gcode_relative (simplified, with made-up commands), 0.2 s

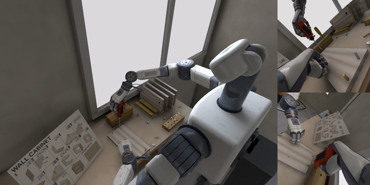R 604 31 190, 0 4 -100, -1 100 4, 36, tips 12 23 124, 22 73 125, 5 76 125, -12 69 121, -28 71 109. L 442 113 33, 38 -22 -90, -78 45 -43, 2, tips 15 -39 124, 24 -56 125, 6 -56 125, -10 -41 66, -21 -39 59. Base. Camera -71 545 1031, 54 -55 -64, -69 -73 4

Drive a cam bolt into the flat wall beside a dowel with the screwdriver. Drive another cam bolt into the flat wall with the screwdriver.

T1 G91 G1 X0.0 Y-0.1 Z-0.4 A0.0 B0.0 C0.0 S21.4
T2 G91 G1 X0.0 Y0.0 Z0.0 A0.0 B0.0 C0.0 S22.1
